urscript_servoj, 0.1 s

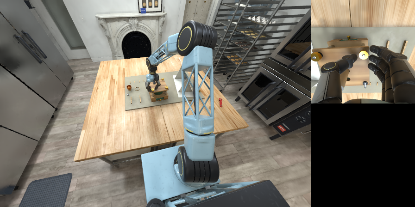R joints 13 42 24 93 -20 50 -67, 779 42 1088, 0 1 -100, 8 100 1, 33, tips 0 -29 176, 30 27 178, 0 27 178, -30 27 178. Torso joints 645. Base. Camera 15 187 1791, 62 -14 -77, -22 -98 0
servoj([0.2294, 0.7270, 0.4122, 1.6193, -0.3470, 0.8724, -1.1736])
rq_move(199)
set_thumb([0.000, -0.029, 0.176])
set_index([0.030, 0.027, 0.178])
set_middle([0.000, 0.027, 0.178])
set_ring([-0.030, 0.027, 0.178])
set_torso([0.645])
set_base([0.000, 0.000, 0.0000])

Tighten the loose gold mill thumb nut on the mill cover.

servoj([0.2889, 0.7461, 0.5116, 1.6257, -0.4412, 0.8841, -1.5262])
set_middle([0.000, 0.028, 0.178])
set_ring([-0.030, 0.026, 0.178])
set_base([0.000, 0.000, -0.0001])
